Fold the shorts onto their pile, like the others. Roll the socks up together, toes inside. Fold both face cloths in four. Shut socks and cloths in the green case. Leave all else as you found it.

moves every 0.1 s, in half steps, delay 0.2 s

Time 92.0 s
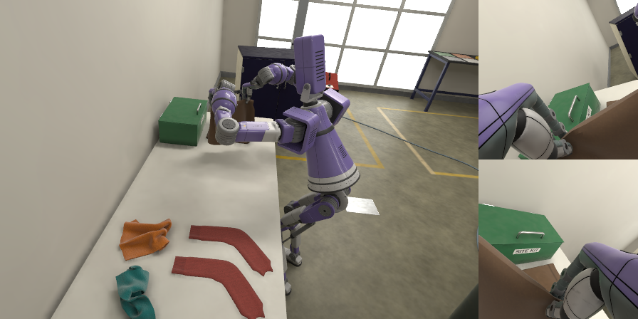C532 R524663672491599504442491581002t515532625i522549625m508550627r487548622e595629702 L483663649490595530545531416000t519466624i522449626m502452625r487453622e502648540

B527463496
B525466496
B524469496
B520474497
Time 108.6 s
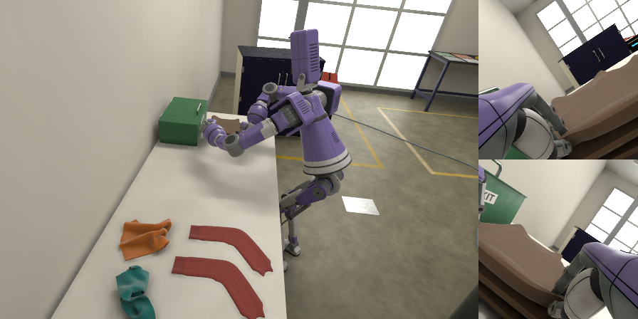C532 R526730690489590543489456589009t514534624i520557626m505559626r487559622e564659701 L479730693506587549498549413009t517465624i523443626m503441625r486438623e512692587

R501496496496500501500t500499500i500501500 L499494496498500500500i500499500m500499500
R499496496r500501500 L500494498496500501500t500499500
R499496496498500498500t500501500 L500496498
R500496498 L500498498
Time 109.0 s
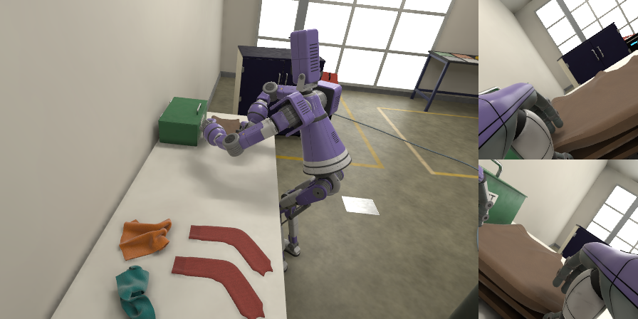C532 R526729689490591541489458590038t515520624i521573625m504573625r487572622e564658702 L479729692506588547498547412038t515479624i521427625m504427625r487428622e511690586

R500496498 L500498498
hold
hold
hold
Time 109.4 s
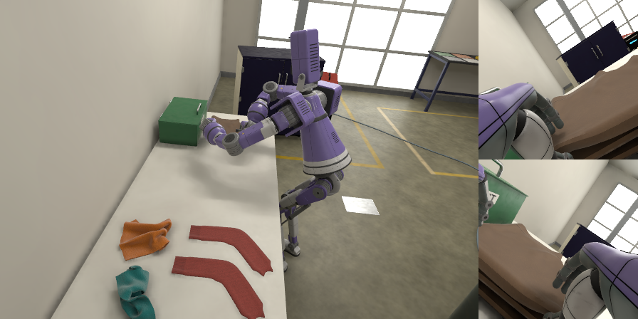C532 R526728689490591540489459591036t515521624i521572625m504572625r487572622e564658702 L479728691506589546498546411036t515479624i521428625m504428625r487427622e510690585

R501488496494496499500 L502490498496498499500
R502474491485490499500e513490532 L501478494492498500500
R502460489479486496500e521484549 L499466488488496501500
R502454491476482495500e526486554 L501462484484494499500e482452481
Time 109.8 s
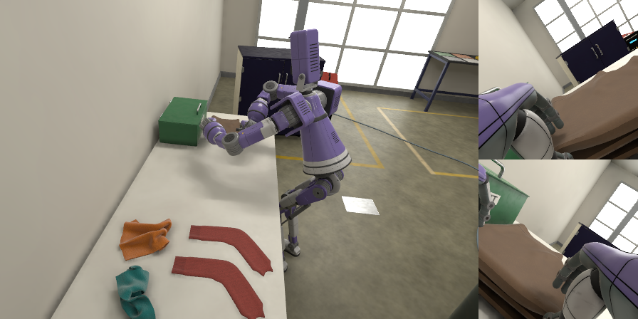C532 R525726688490592537487462591036t515521624i521572625m504572625r487572622e564657703 L479727691506590544499544410036t515479624i521428625m504428625r487427622e510689585

R501454496483476496500e525480550 L502460479485492499500e483452477
R502456502491472494500e520460537 L503460477488490501500
R505460503494468493500e518440529 L507466476489488498500
R507460505496468493500e523438530 L505462476492486500500
